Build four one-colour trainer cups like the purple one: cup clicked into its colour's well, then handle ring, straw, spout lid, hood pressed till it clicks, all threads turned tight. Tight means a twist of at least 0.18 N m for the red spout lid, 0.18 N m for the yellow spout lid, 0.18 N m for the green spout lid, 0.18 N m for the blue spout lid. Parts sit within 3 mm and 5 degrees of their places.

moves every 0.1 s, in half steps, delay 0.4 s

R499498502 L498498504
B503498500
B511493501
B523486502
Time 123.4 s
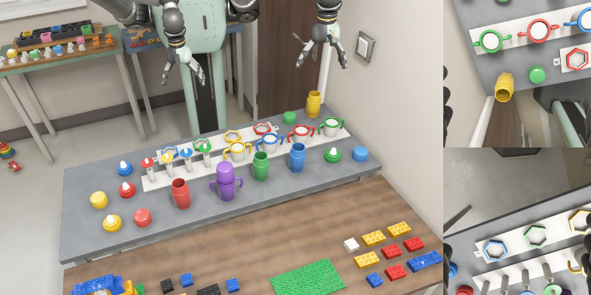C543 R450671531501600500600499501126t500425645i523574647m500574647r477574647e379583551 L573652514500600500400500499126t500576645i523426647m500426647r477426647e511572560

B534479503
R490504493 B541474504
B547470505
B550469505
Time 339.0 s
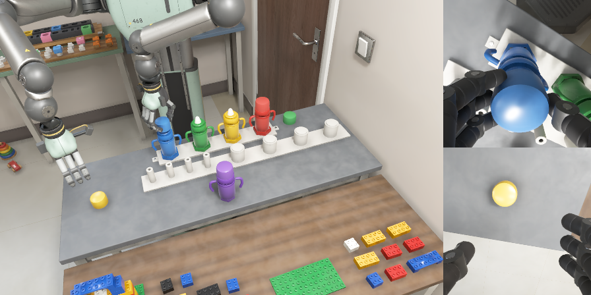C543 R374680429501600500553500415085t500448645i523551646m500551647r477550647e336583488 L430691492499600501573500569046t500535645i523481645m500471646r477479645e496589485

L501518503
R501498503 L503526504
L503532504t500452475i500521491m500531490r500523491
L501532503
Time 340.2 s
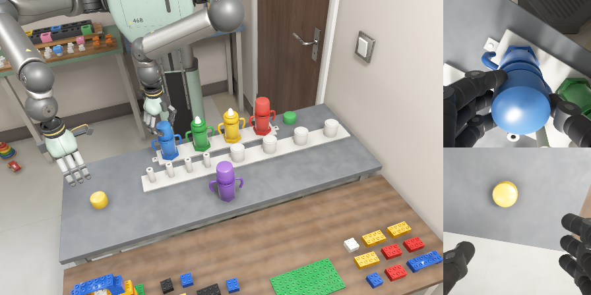C543 R374680429501600500553500415085t500448645i523551646m500551647r477550647e336583488 L430696491499600500573501568047t500536644i523482644m500471646r477480644e496592484

hold
L501502503
L501498503
L501498503
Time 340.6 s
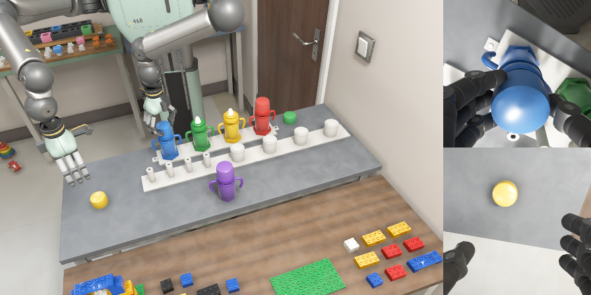C543 R374680429501600500553500415085t500448645i523551646m500551647r477550647e336583488 L430696492498600500573501568047t500536644i523482645m500471646r477480645e496592484

L501496503
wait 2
Lt500473492i500511496m500517496r500512496
Lt500501500i500501500m500501500r500501500
Li500499500m500499500r500499500
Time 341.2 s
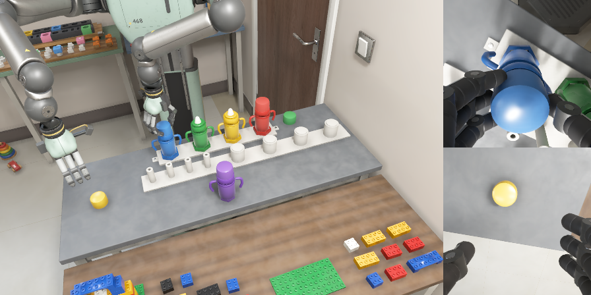C543 R374680429501600500553500415085t500448645i523551646m500551647r477550647e336583488 L430695492498600500573501568047t500536644i523481645m500471646r477479645e496592484

hold
Lt500499500i500499500m500499500r500499500
Lt500499500i500499500m500499500r500499500
L503488504t500503500i500495500m500495500r500495500
L501474503t500508500i500485501m500491500r500486501
L501452503t500513500i500475500m500489500r500478500
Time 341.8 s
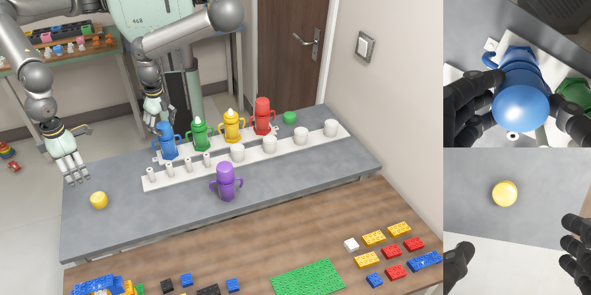C543 R374680429501600500553500415085t500448645i523551646m500551647r477550647e336582488 L430695492499600500573501569052t500539644i523480645m500469647r477477645e496592484

L504438502t500513501i500478501m500489500r500480501e507454508
L501446503498500499500t500512500i500483500m500489500r500485500e503452508
L501466503499500497500t500507500m500492500r500492500e495464506
L501484503t500503500e494480504
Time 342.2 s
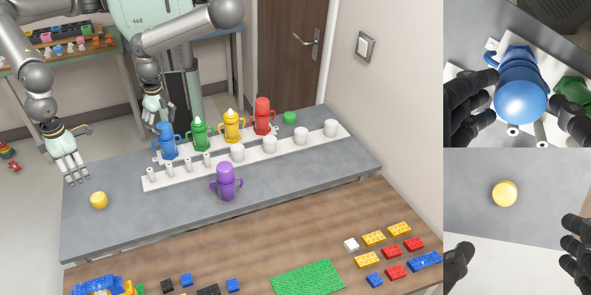C543 R374680429501600500553500415085t500448645i523551646m500551647r477550647e336583488 L430691492499600501573500569062t500543644i523471646m500463647r477469646e496590485

Lr500498500e497496501
Lt500499500
Lt500498500m500499500
Lt500497500 B500500501
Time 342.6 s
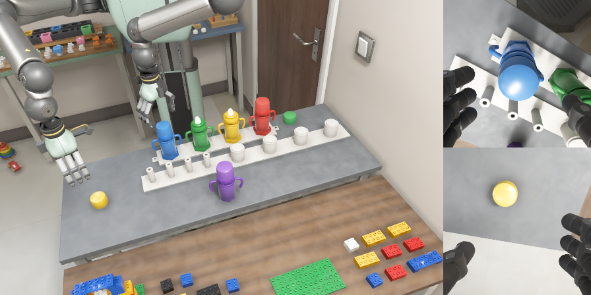C543 R374680429501600500553500415085t500448645i523551646m500551647r477550647e336583488 L430681492500600500573500569086t500555645i523451646m500451647r477451647e496581486

B499500507
B497500518
B494500532
B492500544
